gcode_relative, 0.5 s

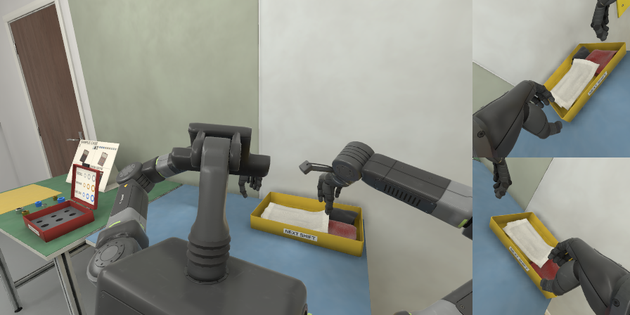R 531 -132 193, 13 5 -99, 93 34 14, 44, tips 15 17 125, 21 77 125, 4 76 126, -12 77 121, -27 79 110. L 531 119 193, 13 -5 -99, -93 34 -14, 44, tips 15 -17 124, 21 -76 126, 4 -77 125, -12 -77 122, -28 -78 109. Base. Camera -133 -176 523, 85 45 -27, 46 -89 -3

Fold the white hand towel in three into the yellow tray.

M2
